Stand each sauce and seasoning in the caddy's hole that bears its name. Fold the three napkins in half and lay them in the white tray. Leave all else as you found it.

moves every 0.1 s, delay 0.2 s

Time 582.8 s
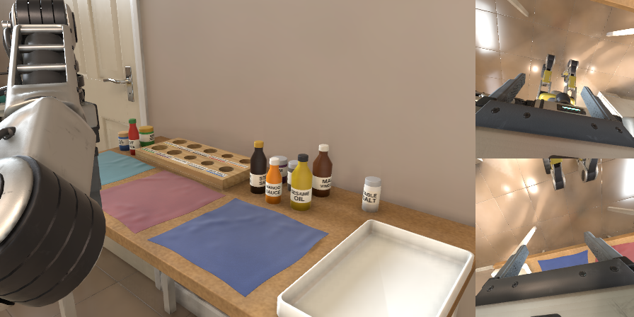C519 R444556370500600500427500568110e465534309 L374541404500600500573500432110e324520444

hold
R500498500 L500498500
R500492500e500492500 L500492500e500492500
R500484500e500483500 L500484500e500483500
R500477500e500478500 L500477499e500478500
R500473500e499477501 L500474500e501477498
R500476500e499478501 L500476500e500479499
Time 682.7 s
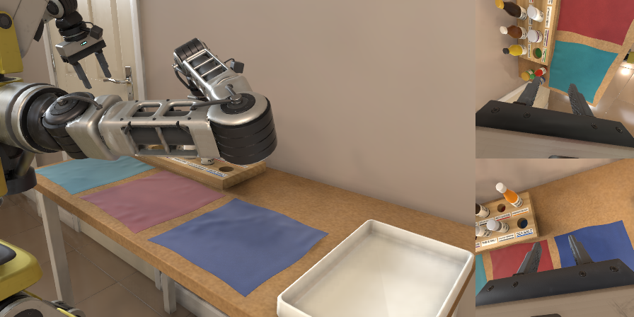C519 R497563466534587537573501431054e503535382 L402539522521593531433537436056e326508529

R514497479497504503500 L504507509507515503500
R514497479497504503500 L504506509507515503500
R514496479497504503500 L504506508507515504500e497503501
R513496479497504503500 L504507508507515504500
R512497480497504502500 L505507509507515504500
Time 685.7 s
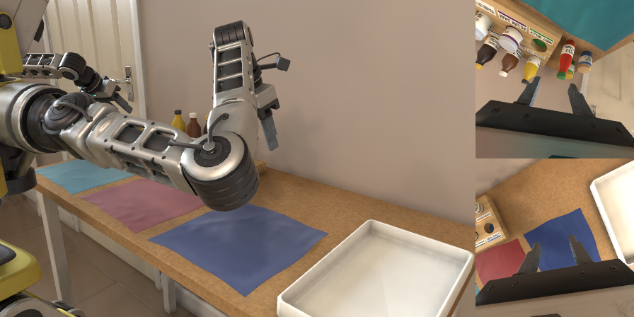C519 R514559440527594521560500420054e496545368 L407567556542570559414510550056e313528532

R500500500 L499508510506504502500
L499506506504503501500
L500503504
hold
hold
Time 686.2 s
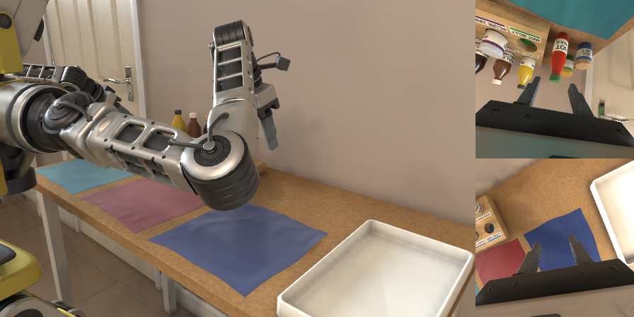C519 R514559440527594521560500420054e496545368 L406573562544564563418500558056e310533532

hold
L502504503
L505508507
L508511511
L509513513
L509514513
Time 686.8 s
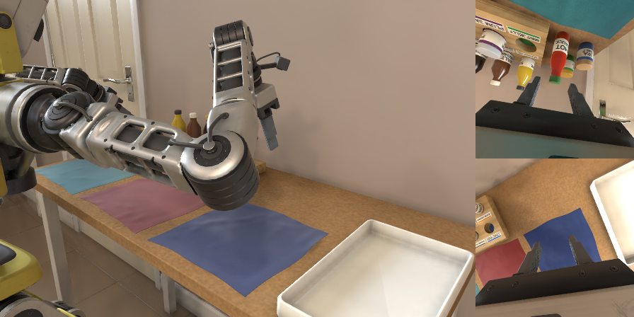C519 R514559440527594521560500420054e496545368 L407574564544564563418500558056e311534533

L509513512
L508510510
L506508508
L503505505
hold
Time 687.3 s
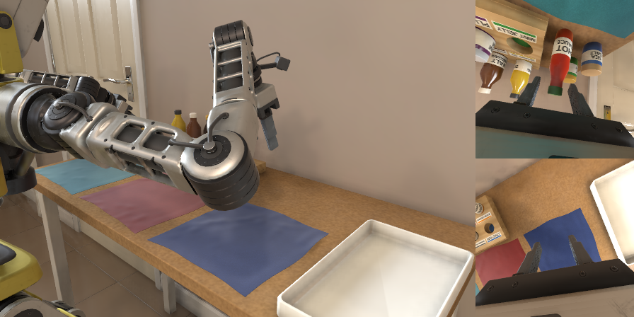C519 R514559440527594521560500420054e496545368 L412581571544564562418500558056e316537535

hold
hold
L500500500500500500460
L500500500500500500460
L500500500500500500460
L500500500500500500476
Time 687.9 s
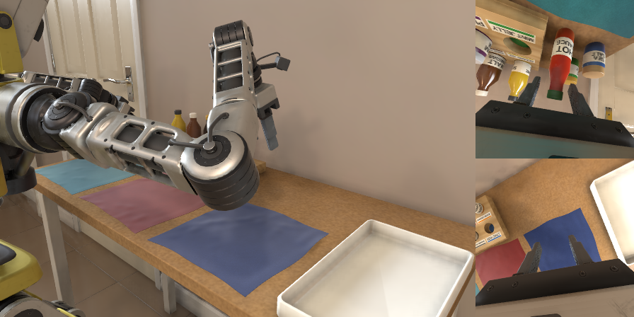C519 R514559440527594521560500420054e496545368 L413582572544564563418500558054e317537535

hold
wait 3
L500494500
L499487500
L499477499
L500471499
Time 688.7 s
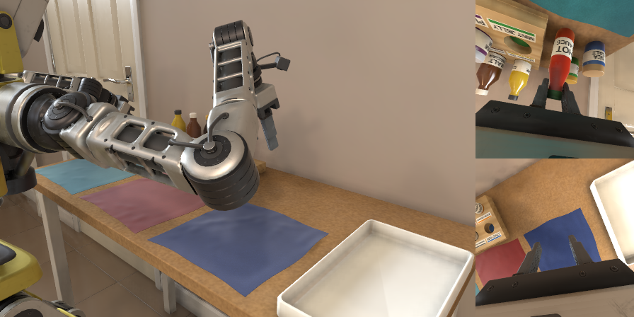C519 R514559440527594521560500420054e496545368 L413581572544564563418500558024e317537535

L502468497
L505467494500501500500
L513469488500503500500
L521473483500504500500e516482501
L528479478500506500500
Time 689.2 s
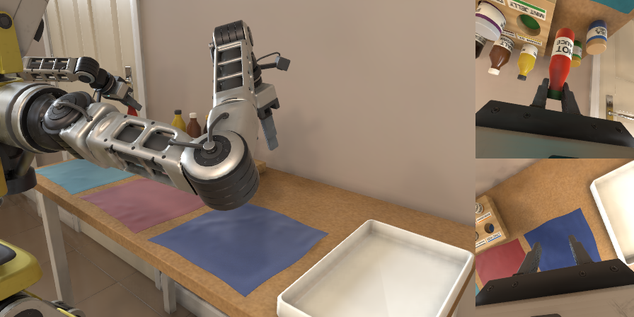C519 R514559440527594521560500420054e496545368 L414565570545564562419500559024e317530534

L533484474500507500500
L535487472500507500500
L536489471500507500500
L537492472500507500500
L538493473500507499500
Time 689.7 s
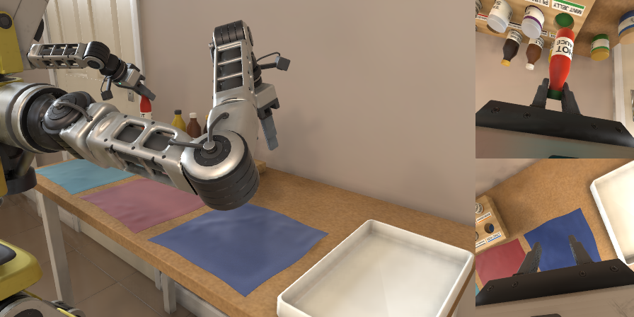C519 R514559440527594521560500420054e496545368 L431555556552564556427500568024e329523535

L538495473500507499500
L538497473500506500500
L539498474500506500500e536494492
L539498475500506500500
L539498476500506500500
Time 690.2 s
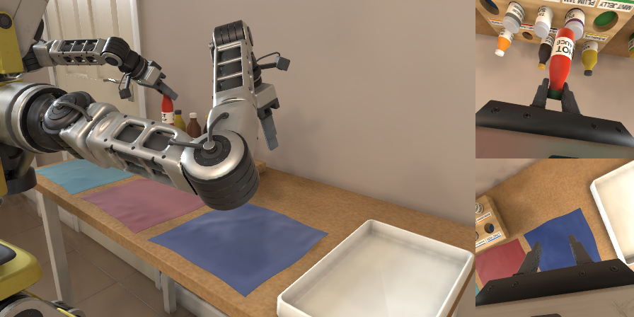C519 R514559440527594521560500420054e496545368 L450552543558565550435500576024e348520534

L540499479500506499500
L540499488500505499500
L540500497501504500500
L537500507501503500500
L534501514500502499500
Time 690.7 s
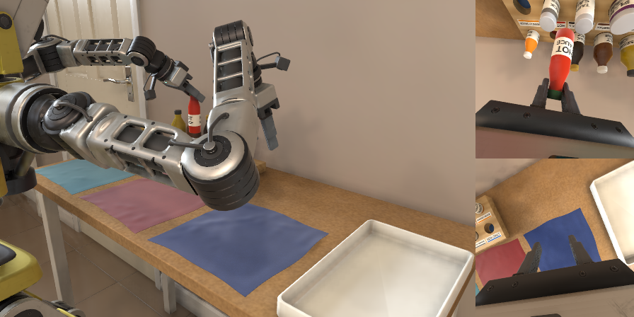C519 R514559440527594521560500420054e496545368 L474552532563565543444500583024e368520527

L533501518500502499500
L531503519
L524510516
L516517511500501499500
L508523507
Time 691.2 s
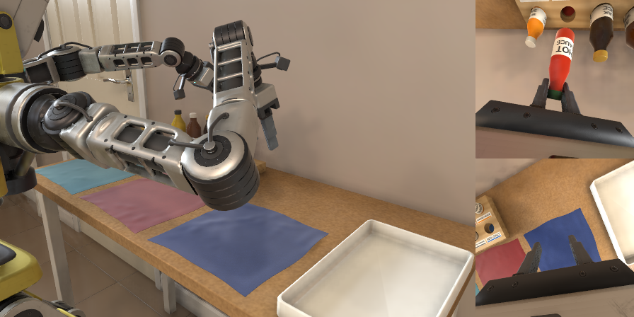C519 R514559440527594521560500420054e496545368 L493554539565565541447500585024e384525518

L502526503
L500527501
L500525500e499508502
L500520500
L499514500
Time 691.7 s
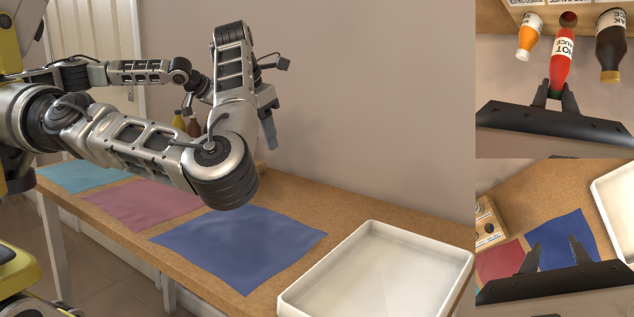C519 R514559440527594521560500420054e496545368 L496567541566564540447501585024e388533517

L499507500500500501500
L500501500
hold
hold
L499503500
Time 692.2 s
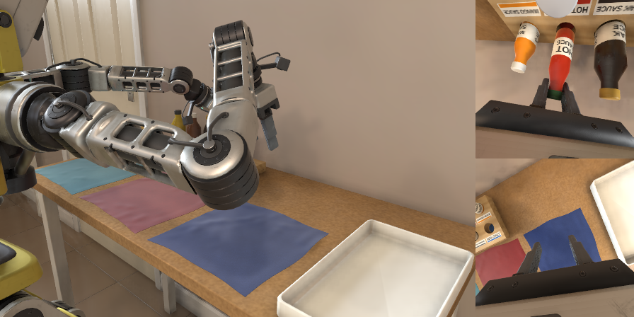C519 R514559440527594521560500420054e496545368 L496572541565564540447500585024e388535517

L499507500
L499509501
L500509500
L500508500
L500508500
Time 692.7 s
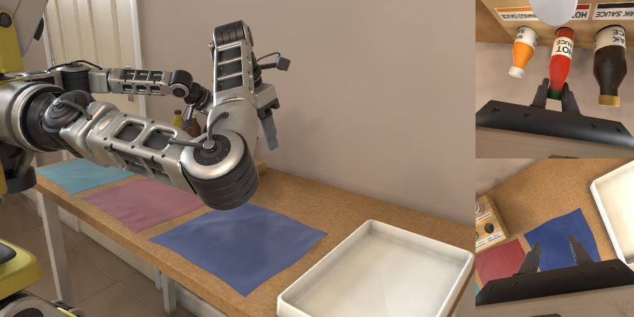C519 R514559440527594521560500420054e496545368 L496575541565564540447500585024e388536517

L500508500
L500507500
hold
hold
hold
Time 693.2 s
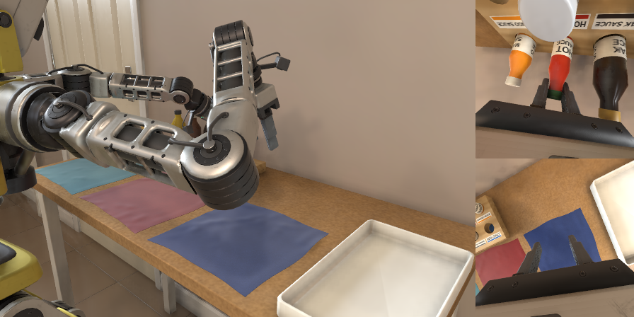C519 R514559440527594521560500420054e496545368 L496579541565564540447500585024e388539517

hold
L500500500500500500526
hold
hold
hold
hold
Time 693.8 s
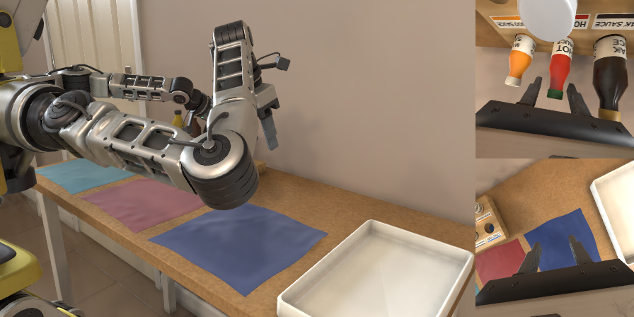C519 R514559440527594521560500420054e496545368 L496579542565564540447500585050e388539517

hold
L496497498
L492493495
L488488493
L484485491
L481483490
L478483490500499500500
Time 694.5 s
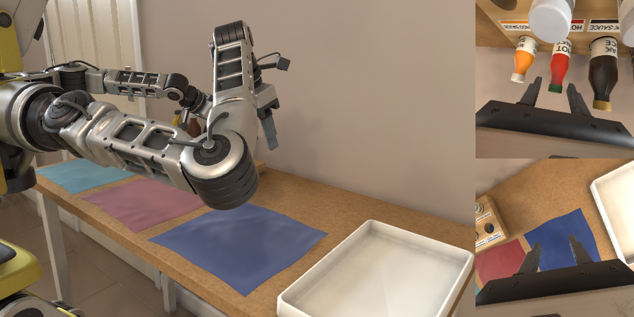C519 R514559440527594521560500420054e496545368 L492575539565564540447500585050e385536520

L474484492500498500500
L470487494499497501500
L466490497499495502500e475485511
L464492499499494502500
L467495500499495502500
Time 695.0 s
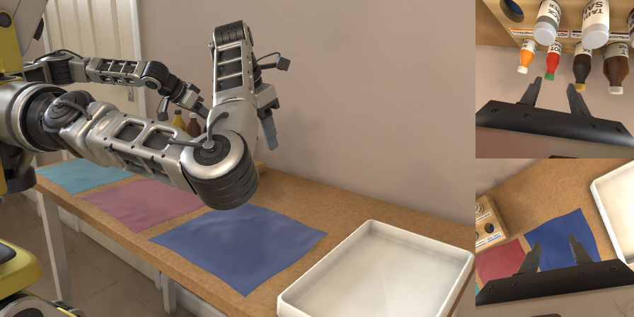C519 R514559440527594521560500420054e496545368 L479568535564564542445500583050e374529527

L473496501499496501500
L480498501499497501500
L487498501499498501500
L493499500
L498500500
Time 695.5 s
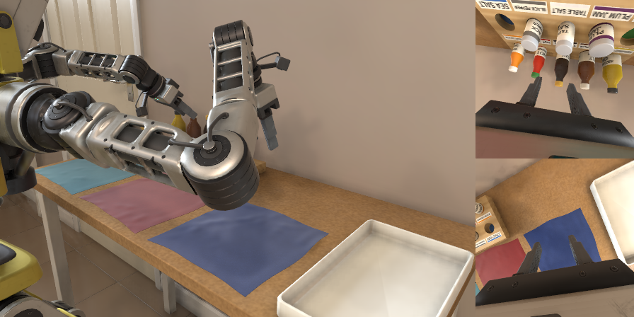C519 R514559440527594521560500420054e496545368 L463564534559566546438500578050e362525531

hold
hold
L495501502500499500510
L489502506500498501500
L482503510499497501500
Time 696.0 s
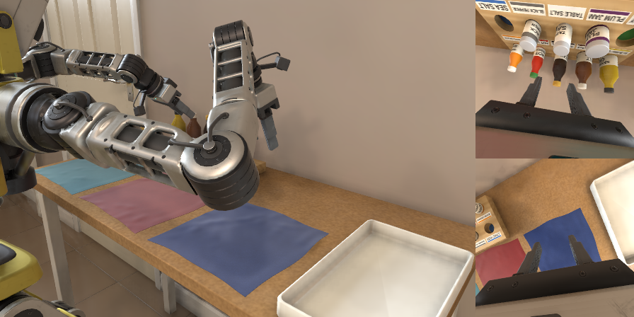C519 R514559440527594521560500420054e496545368 L461564535558567546438500578050e361524532

L476504512499497501500
L469505516499496502500
L464506519498495502500
L461507520498494502500
L460507520498494502500
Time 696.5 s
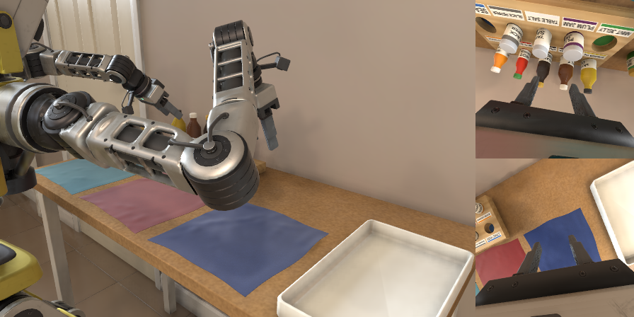C519 R514559440527594521560500420054e496545368 L448566541553569549433500574060e352525534

L460507520498494502500e466500501
L460507520498494502500
L461506521498495502500
L462508521498495502500
L464511521498495501500
